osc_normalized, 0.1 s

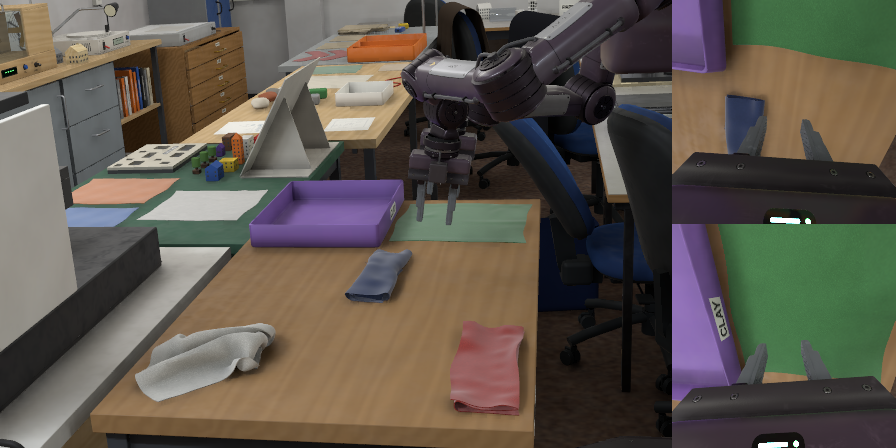R 449 -91 82, 14 0 -99, -99 -1 -14, 44. L 448 101 81, 14 -1 -99, -99 -1 -14, 44. Base. Camera 249 1884 618, 20 -94 -29, -98 -19 -7

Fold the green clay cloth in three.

[0.000, -0.005, -0.001, 0.000, 0.000, 0.000, 0.21, 0.000, -0.005, 0.000, 0.000, 0.000, 0.000, 0.20, 0.000, -0.014, 0.000]
